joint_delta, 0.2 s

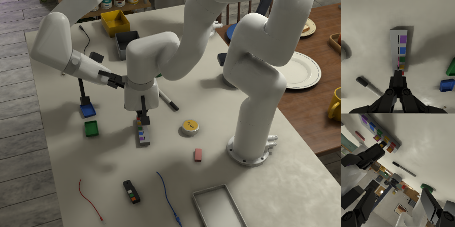R joints 28 65 13 47 26 111 0, 423 85 110, -83 9 -54, 30 -75 -58, 89. L joints -31 -12 57 156 35 31 85, 366 181 63, 0 -14 -99, 100 -1 0, 0. Camera 444 1063 937, -13 -70 -70, -98 17 2

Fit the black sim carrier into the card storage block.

L495507503498493495504501
